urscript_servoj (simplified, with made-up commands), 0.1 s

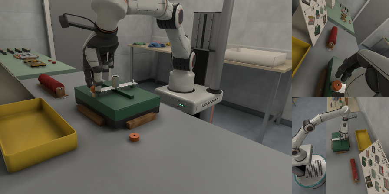R joints -19 45 48 -85 140 68, 692 97 937, 0 0 -100, -29 -96 0, 42, tips 21 35 176, 34 98 178, 9 98 178, -14 57 94, -31 55 84. Torso joints 362. Camera 1016 686 1145, -65 -67 -35, -73 68 4
servoj([-0.3395, 0.7777, 0.8315, -1.4764, 2.4398, 1.1868])
rq_move(176)
set_thumb([0.021, 0.035, 0.176])
set_index([0.034, 0.098, 0.178])
set_middle([0.009, 0.098, 0.178])
set_ring([-0.014, 0.057, 0.094])
set_little([-0.031, 0.055, 0.084])
set_torso([0.362])

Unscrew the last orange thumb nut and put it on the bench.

servoj([-0.3387, 0.7816, 0.8272, -1.4794, 2.4442, 1.1780])
rq_move(185)
set_thumb([0.021, 0.038, 0.176])
set_index([0.034, 0.094, 0.178])
set_middle([0.009, 0.094, 0.178])
set_little([-0.030, 0.055, 0.084])
